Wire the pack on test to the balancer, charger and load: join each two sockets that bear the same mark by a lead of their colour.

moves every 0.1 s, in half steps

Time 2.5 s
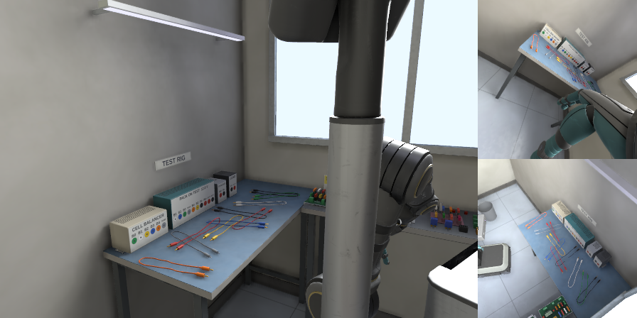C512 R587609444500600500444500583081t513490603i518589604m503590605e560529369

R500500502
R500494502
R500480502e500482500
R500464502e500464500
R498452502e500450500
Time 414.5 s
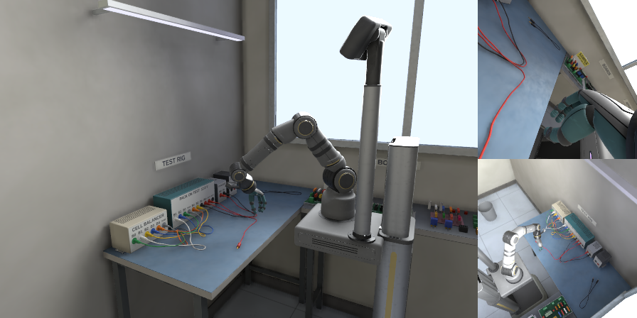C512 R517624561509599489569502573019t513523604i518555605m504555605e559530538

R479496492490444490500
R479498492494442491500
R479498492495442491500
R481498493497442493500
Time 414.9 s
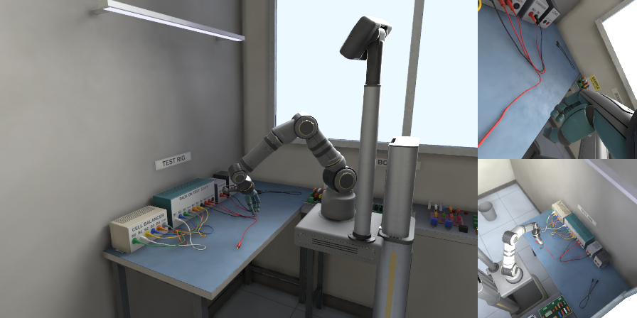C512 R513624560520597489539503592019t513523604i518555605m504555605e560530537

R481498491499442496500
R481498491500442500500
R481500491500442502500
R483500491499442506500
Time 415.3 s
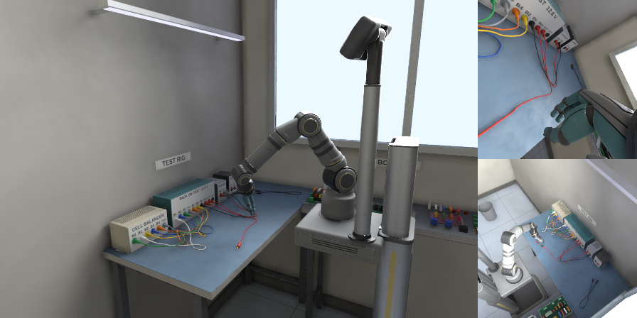C512 R511623558524597495509503600019t513523604i518555605m504555605e563529536

R484500489499442508500
R484498489498442510500
R484500489498442512500
R485500491496444513500
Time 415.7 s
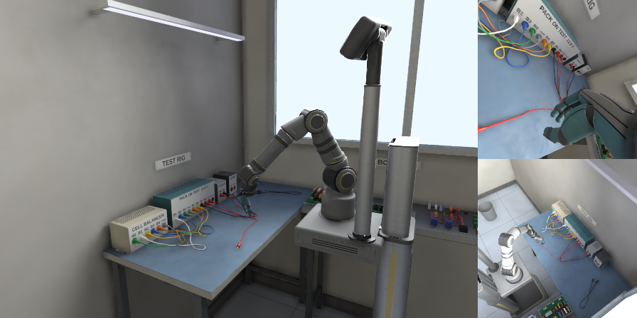C512 R507624556519598503469503595019t513523604i518555605m504555605e568525537

R485502491493444515500
R485502491489444516500
R485502491489444516500
R485502491487446516500
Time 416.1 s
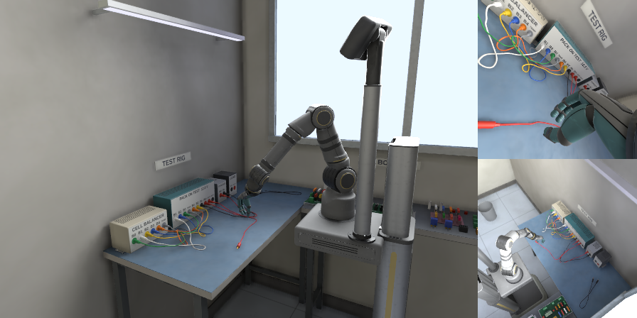C512 R504624554508600503438503579019t513523604i518555605m504555605e575522539

R483504491485446516500
R482506489481446515500
R480510486481448513500
R476524473484460509500
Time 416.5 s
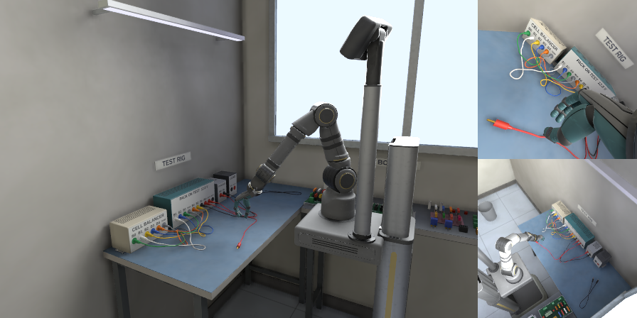C512 R500625552500600495416503554019t513523604i518555605m504555605e578521541

R476540463489474506500
R490548466
R508544477498494502500
R516530491
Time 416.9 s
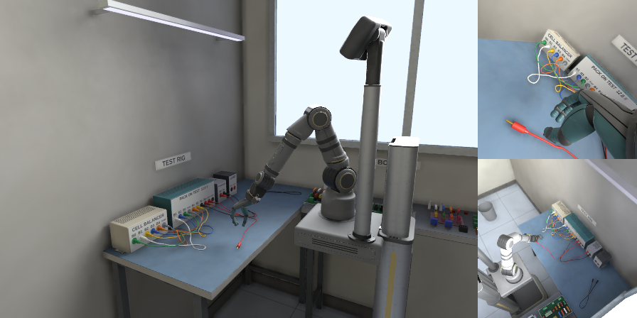C512 R498633546498599490410503544019t513523604i518555605m504555605e572523539

R515518497
R508508499
R504504503
hold
